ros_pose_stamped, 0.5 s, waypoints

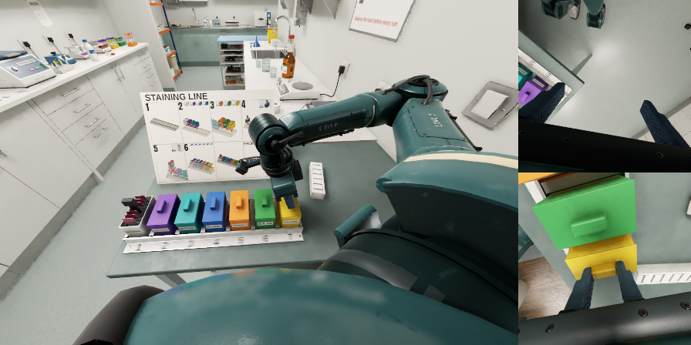R 282 -271 94, -15 -27 -95, 86 -51 1, 33. L 299 250 277, 0 0 -100, 0 100 0, 110. Base. Head -34 45. Camera 96 -46 465, 59 -40 -70, -57 -82 0
right_pose: {position: {x: 0.2820, y: -0.2708, z: 0.0942}, orientation: {x: 0.858, y: 0.490, z: -0.134, w: 0.081}}
right_gripper: {position: 0.0332}
left_pose: {position: {x: 0.2993, y: 0.2495, z: 0.2770}, orientation: {x: -0.001, y: 1.000, z: 0.000, w: 0.000}}
left_gripper: {position: 0.1100}
base: {forward: 0.0000, left: 0.0000, turn_left: 0.000}
head: {pan: -0.601, tilt: 0.778}

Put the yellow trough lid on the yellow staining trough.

right_pose: {position: {x: 0.2820, y: -0.2708, z: 0.0932}, orientation: {x: 0.858, y: 0.490, z: -0.133, w: 0.080}}
right_gripper: {position: 0.0522}
left_pose: {position: {x: 0.2995, y: 0.2495, z: 0.2769}, orientation: {x: -0.001, y: 1.000, z: 0.000, w: 0.000}}
